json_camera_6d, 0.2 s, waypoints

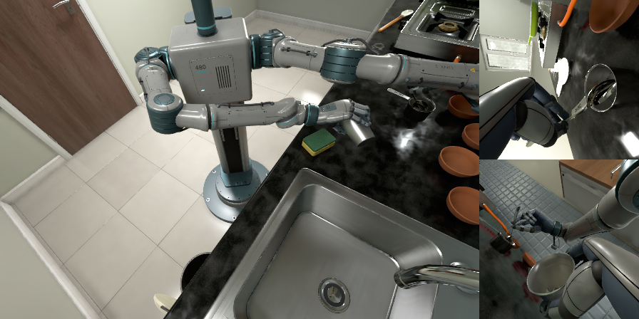R 353 -109 684, 78 48 39, 61 -51 -61, 56, tips 15 9 123, 21 80 123, 4 79 123, -12 78 120, -28 76 108. L 579 -234 749, -43 12 89, -55 75 -37, 0, tips 14 -41 121, 23 -53 121, 5 -55 122, -8 -28 65, -17 -31 57. Camera 1534, -9 -58 -81
{"right": {"position": [0.353, -0.109, 0.684], "rotation": [0.092, -0.717, 0.691, 0.613, -0.506, -0.607], "gripper": 0.056, "thumb": [0.015, 0.009, 0.123], "index": [0.021, 0.080, 0.123], "middle": [0.004, 0.079, 0.123], "ring": [-0.012, 0.078, 0.120], "little": [-0.028, 0.076, 0.108]}, "left": {"position": [0.579, -0.234, 0.749], "rotation": [0.715, 0.652, 0.254, -0.552, 0.749, -0.367], "gripper": 0.000, "thumb": [0.014, -0.041, 0.121], "index": [0.023, -0.053, 0.121], "middle": [0.005, -0.055, 0.122], "ring": [-0.008, -0.028, 0.065], "little": [-0.017, -0.031, 0.057]}}

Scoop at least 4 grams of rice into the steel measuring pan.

{"right": {"position": [0.353, -0.109, 0.684], "rotation": [0.092, -0.716, 0.692, 0.613, -0.507, -0.606], "gripper": 0.041, "thumb": [0.013, 0.032, 0.117], "index": [0.020, 0.064, 0.122], "middle": [0.004, 0.072, 0.122], "ring": [-0.012, 0.072, 0.119], "little": [-0.028, 0.076, 0.108]}, "left": {"position": [0.579, -0.236, 0.749], "rotation": [0.684, 0.684, 0.254, -0.630, 0.729, -0.267], "gripper": 0.000, "thumb": [0.017, -0.061, 0.112], "index": [0.022, -0.047, 0.119], "middle": [0.006, -0.049, 0.120], "ring": [-0.008, -0.028, 0.063], "little": [-0.017, -0.031, 0.057]}}
